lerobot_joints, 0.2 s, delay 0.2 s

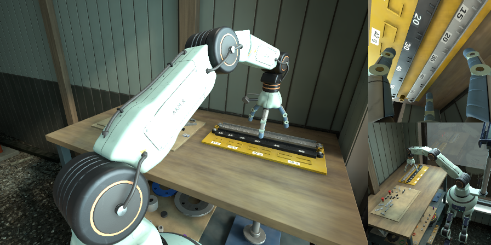R joints 107 55 53 11 71 -18, -212 -659 69, -2 -7 -100, -4 -100 7, 142, tips 0 -82 147, 71 41 147, -71 40 147. Torso joints 166. Base. Camera -281 171 414, 43 -81 -40, -88 -47 0
{"j1.pos": 106.8, "j2.pos": 55.0, "j3.pos": 52.9, "j4.pos": 11.3, "j5.pos": 71.2, "j6.pos": -17.7, "grip.pos": 100, "thumb_x.pos": 0.0, "thumb_y.pos": -82.1, "thumb_z.pos": 146.8, "index_x.pos": 70.6, "index_y.pos": 40.9, "index_z.pos": 146.7, "middle_x.pos": -70.8, "middle_y.pos": 40.4, "middle_z.pos": 147.0, "t1.pos": 165.6, "forward.pos": 0.0, "left.pos": 0.0, "turn_left.pos": 0.0}

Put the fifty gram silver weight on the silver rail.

{"j1.pos": 104.7, "j2.pos": 52.4, "j3.pos": 54.1, "j4.pos": 11.2, "j5.pos": 72.7, "j6.pos": -24.3, "grip.pos": 86, "thumb_x.pos": 0.0, "thumb_y.pos": -68.4, "thumb_z.pos": 146.3, "index_x.pos": 58.6, "index_y.pos": 33.7, "index_z.pos": 146.0, "middle_x.pos": -59.9, "middle_y.pos": 34.4, "middle_z.pos": 146.4, "t1.pos": 165.6, "forward.pos": 0.1, "left.pos": 0.0, "turn_left.pos": 0.0}
